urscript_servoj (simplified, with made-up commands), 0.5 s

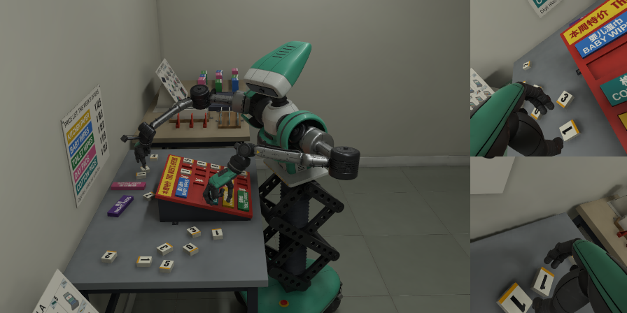R joints 108 42 -114 75 68 -91 119, 604 -365 56, 0 1 -100, 10 -99 -1, 56, tips 15 11 124, 24 83 125, 6 83 125, -10 40 66, -22 39 59. L joints 47 95 -34 138 74 -60 39, 421 268 143, -1 0 -100, -98 19 1, 46, tips 14 -16 124, 24 -77 125, 6 -78 125, -10 -41 66, -21 -39 59. Torso joints 216. Base. Camera 866 1667 967, -31 -86 -41, -94 35 -2
right: servoj([1.8789, 0.7369, -1.9878, 1.3108, 1.1878, -1.5896, 2.0702])
right: rq_move(105)
right: set_thumb([0.015, 0.011, 0.124])
right: set_index([0.024, 0.083, 0.125])
right: set_middle([0.006, 0.083, 0.125])
right: set_ring([-0.010, 0.040, 0.066])
right: set_little([-0.022, 0.039, 0.059])
left: servoj([0.8239, 1.6554, -0.5858, 2.4002, 1.2917, -1.0559, 0.6888])
left: rq_move(132)
left: set_thumb([0.014, -0.016, 0.124])
left: set_index([0.024, -0.077, 0.125])
left: set_middle([0.006, -0.078, 0.125])
left: set_ring([-0.010, -0.041, 0.066])
left: set_little([-0.021, -0.039, 0.059])
set_torso([0.216])
set_base([0.000, 0.000, 0.0000])

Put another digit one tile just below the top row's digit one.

right: servoj([1.8846, 0.7347, -1.9824, 1.3118, 1.1899, -1.5996, 2.0675])
right: rq_move(104)
right: set_thumb([0.015, 0.012, 0.124])
right: set_middle([0.006, 0.082, 0.125])
right: set_little([-0.021, 0.039, 0.059])
left: servoj([0.7422, 1.6436, -0.6673, 2.3939, 1.1415, -0.9584, 0.7387])
left: set_thumb([0.015, -0.016, 0.124])
left: set_middle([0.006, -0.077, 0.125])
left: set_little([-0.021, -0.039, 0.060])
